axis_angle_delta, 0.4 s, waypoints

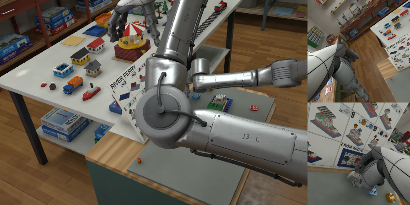R 735 -485 58, 0 0 -100, 84 -54 0, 26, tips 15 30 134, 25 72 135, 7 72 135, -11 44 71. L 674 -5 599, 0 0 -100, -100 0 0, 104, tips 9 10 133, 25 -112 135, 6 -113 135, -11 -113 131. Base. Camera 293 661 957, 37 -71 -60, -90 -42 -6

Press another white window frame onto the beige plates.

right position: 0.0 0.0 -0.3; rotation: -0.98 -0.07 -0.20 0.1; gripper: 1.2; thumb: 0.2 0.9 0.0; index: 0.0 -0.8 0.0; middle: 0.0 -0.8 0.0; ring: 0.0 0.0 0.0
left position: 0.0 0.0 0.0
base: 0.0 0.0 0.0
